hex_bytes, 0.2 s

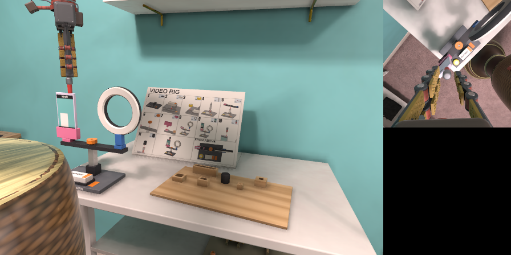R -364 10 781, 1 100 0, 45 0 -89, 29. Camera 1142, 1 22 98, 100 -3 0

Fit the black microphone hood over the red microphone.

94B8867AB800800800B3E
